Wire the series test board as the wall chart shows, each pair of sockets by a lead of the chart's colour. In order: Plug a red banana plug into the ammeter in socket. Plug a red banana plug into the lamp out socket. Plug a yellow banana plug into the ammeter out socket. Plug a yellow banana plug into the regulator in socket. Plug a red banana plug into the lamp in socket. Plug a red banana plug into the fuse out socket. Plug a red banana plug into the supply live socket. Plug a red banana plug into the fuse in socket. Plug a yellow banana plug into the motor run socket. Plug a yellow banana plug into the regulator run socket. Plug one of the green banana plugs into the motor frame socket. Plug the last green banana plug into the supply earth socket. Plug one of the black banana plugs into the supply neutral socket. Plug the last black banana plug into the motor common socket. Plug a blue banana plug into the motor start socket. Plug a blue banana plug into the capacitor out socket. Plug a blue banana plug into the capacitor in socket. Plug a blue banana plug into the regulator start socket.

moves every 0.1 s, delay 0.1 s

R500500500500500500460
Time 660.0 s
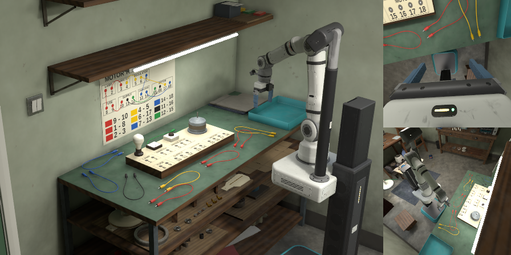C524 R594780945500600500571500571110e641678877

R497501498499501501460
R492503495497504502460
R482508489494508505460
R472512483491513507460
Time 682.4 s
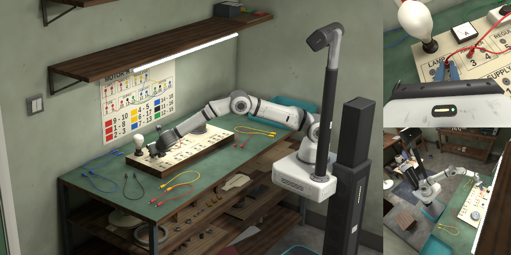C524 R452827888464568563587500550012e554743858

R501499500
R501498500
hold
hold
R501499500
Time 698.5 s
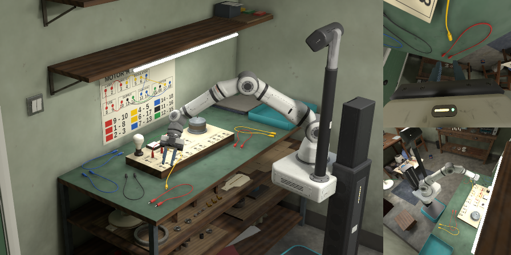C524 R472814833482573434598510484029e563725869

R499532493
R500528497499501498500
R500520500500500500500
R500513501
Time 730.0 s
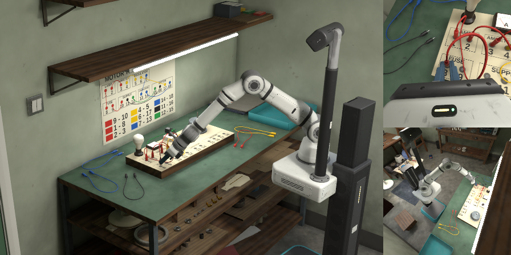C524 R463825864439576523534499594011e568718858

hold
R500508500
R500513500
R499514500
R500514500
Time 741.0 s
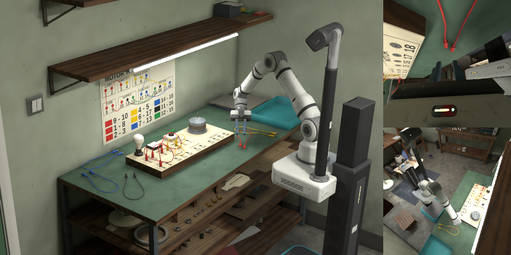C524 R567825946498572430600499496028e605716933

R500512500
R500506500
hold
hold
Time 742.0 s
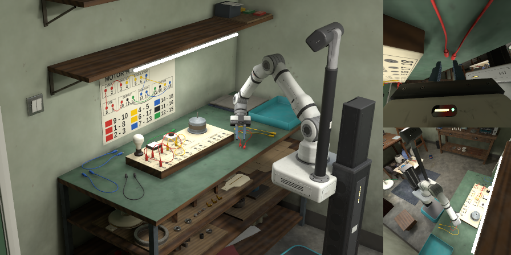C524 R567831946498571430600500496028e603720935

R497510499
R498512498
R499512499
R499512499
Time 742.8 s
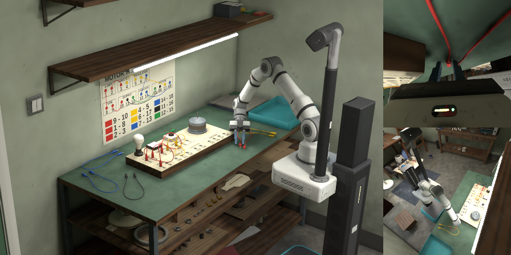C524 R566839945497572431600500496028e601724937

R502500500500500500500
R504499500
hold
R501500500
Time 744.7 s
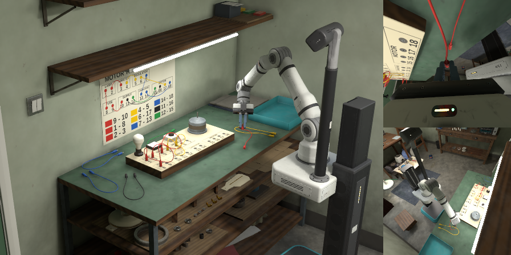C524 R570813952495579439600500491012e610709928

R519441537518508498500
R520441540519509498500
R521440540519509497500
R520441541519510497500
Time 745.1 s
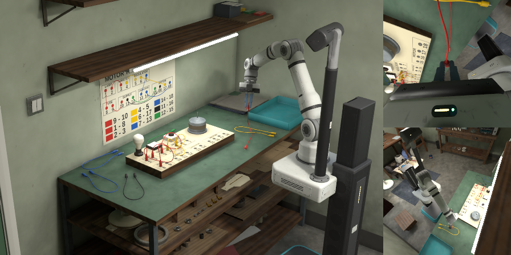C524 R578789967491592461598501480012e621696917

R520440541520511498500
R521440540520511499500
R521439540520511499500
R521439541519512499500
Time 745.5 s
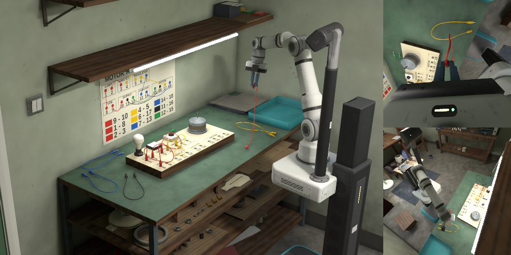C524 R586764984489599490594507466012e629688908

R521439541519513499500
R521440540519513499500
R520442538518512499500
R517450533516510500500
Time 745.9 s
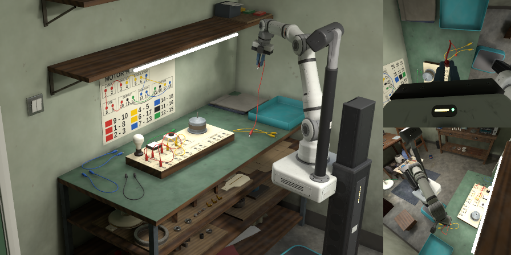C524 R594739999491598518586517453012e633686904

R514460526513508500500
R510472518509506500500
R506482511506504500500
R502492506
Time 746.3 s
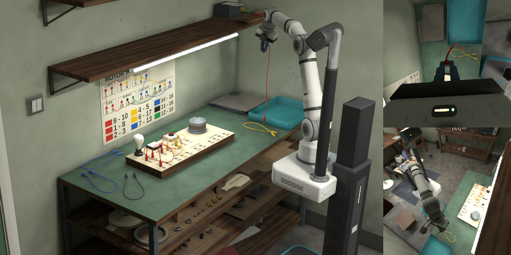C524 R599724999493594534581525447012e634686905

R501497502
hold
hold
hold
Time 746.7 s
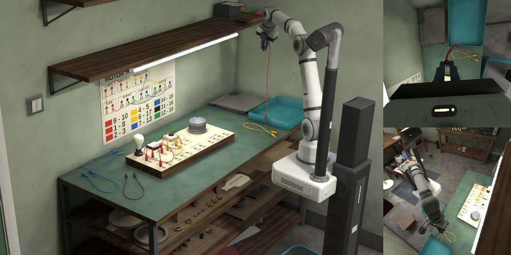C524 R600723999493593536580526447012e634686905

hold
hold
hold
hold
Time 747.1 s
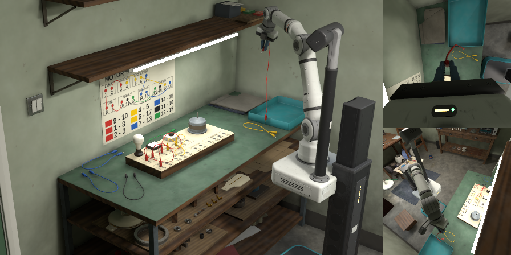C524 R600723999493593536580526447012e634686905

hold
hold
hold
hold
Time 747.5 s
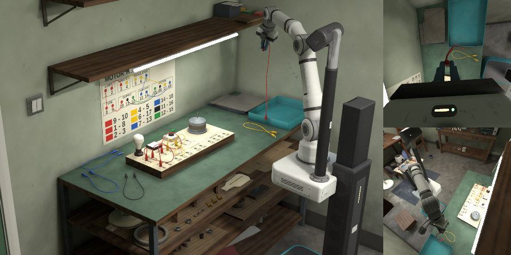C524 R600723999493593536580526447012e634686905

hold
hold
hold
R498500494
R495500487500500499500
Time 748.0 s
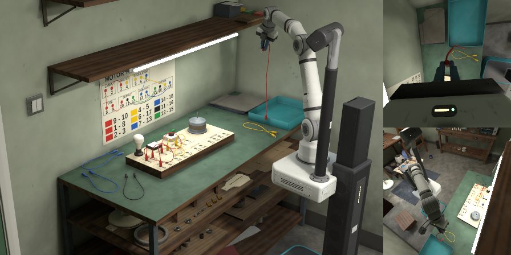C524 R600723999493593536580526447012e634686905

R491499475499499498500
R488499465499499497500
R483499452499498496500
R479499443500496495500
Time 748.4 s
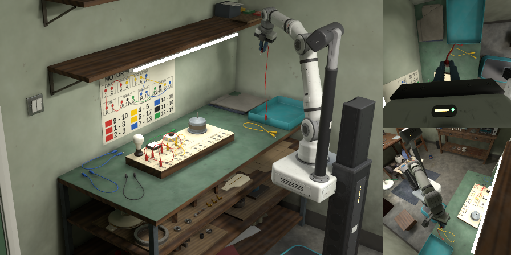C524 R597723999495594535582524447012e635683898

R477499437501495495500
R477500436501494496500
R476501436501493496500
R475503437502491496500
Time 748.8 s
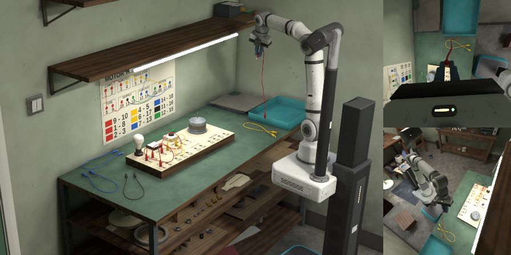C524 R588723978499593537586519453012e639679880

R473508439502490496500
R471514442502489495500
R468521445501488494500
R466526448501488493500
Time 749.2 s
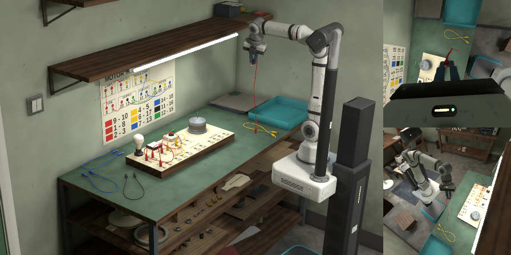C524 R578726953500591540593515466012e647677867

R466530449501487493500
R465533450501487492500
R465534450501486492500
R464534451502486492500
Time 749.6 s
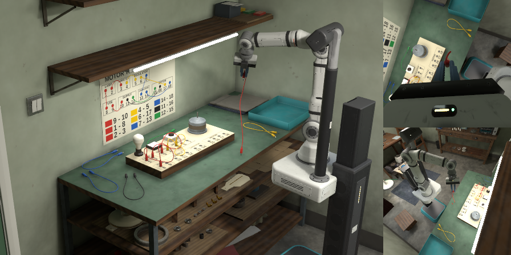C524 R565737932502590543598505483012e647677867

R464533451504486493500
R463533451504486493500
R462534454505487493500
R460535458505489494500
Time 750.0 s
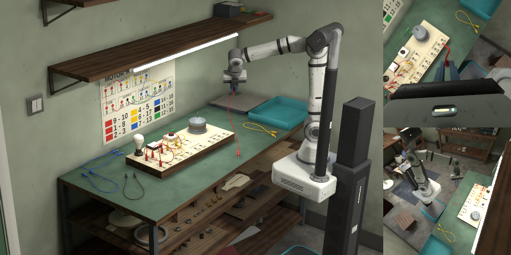C524 R551751911503587549600495503012e638678868

R456535464506491496500
R452535471506493497500
R447536479506495499500
R444537486506497500500
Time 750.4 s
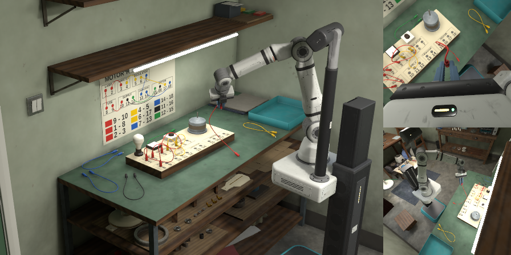C524 R534765896502582557598487515012e619682865

R442537490507498502500
R441537491507499504500
R440537491506499506500
R441537492506499507500
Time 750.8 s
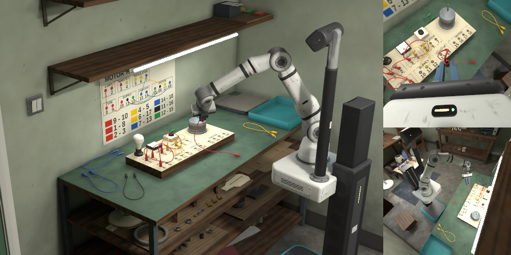C524 R514778891500577564598487517012e594693861

R445537493505499507500
R452538494504499507500
R463539496503499506500
R473540498503499505500
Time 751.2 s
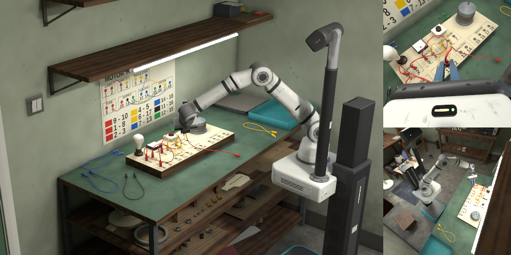C524 R491793887493572569598494517012e575709857

R484539499
R492538500
R498533500500500501500
R500527501
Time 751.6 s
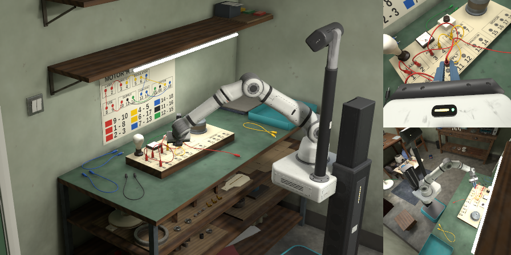C524 R481811885488569572598499517012e566721855

R500519500
R500512501
R500506500499500500500
R501502500
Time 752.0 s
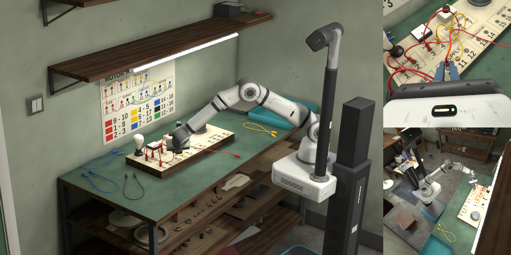C524 R481820885488569572598499517012e563725854

hold
hold
hold
hold
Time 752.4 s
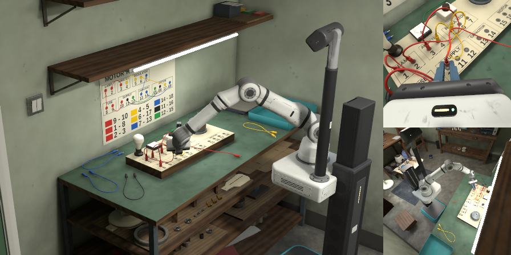C524 R481820885488569571598499517012e563725854

hold
hold
hold
hold
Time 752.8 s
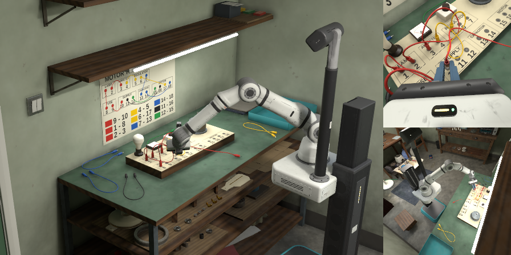C524 R481820885488569571598499517012e563725854

hold
R500502500
R500504501
R500506501
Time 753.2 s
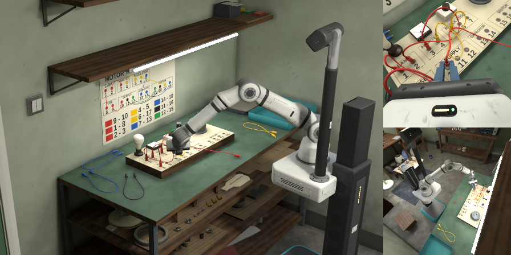C524 R481821885488569571598499517012e563726854

R500506501
R500506500
R500506500
R500506500
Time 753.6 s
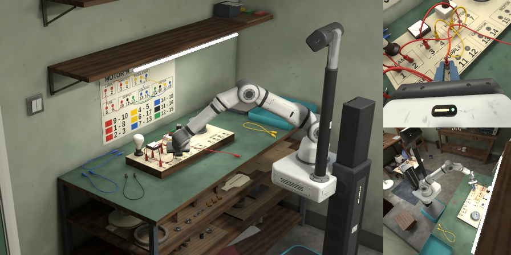C524 R481823886488569571598499517012e562727854

R500505500
R500505500
R500504500500500500500
hold
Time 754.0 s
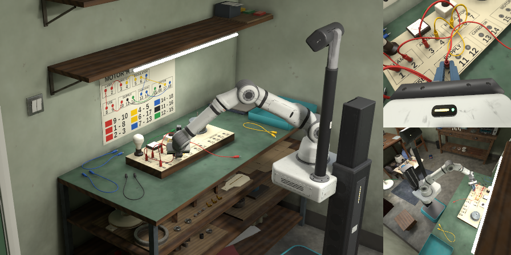C524 R481824885488569571599499517012e562728854

hold
hold
R500506500
R500511500
